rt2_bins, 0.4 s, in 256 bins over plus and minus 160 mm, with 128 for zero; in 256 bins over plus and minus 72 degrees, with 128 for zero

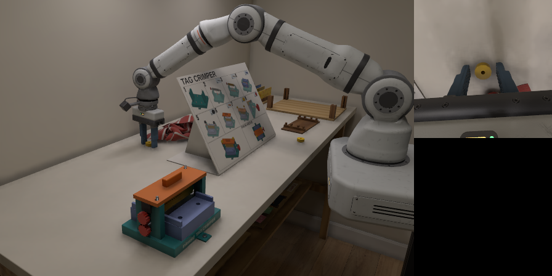R 755 -50 14, 0 0 -100, 93 -38 0, 42. Base. Camera 235 951 437, 28 -90 -34, -95 -30 2

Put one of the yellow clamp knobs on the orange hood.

0 128 127 127 128 128 128 255 128 128 128
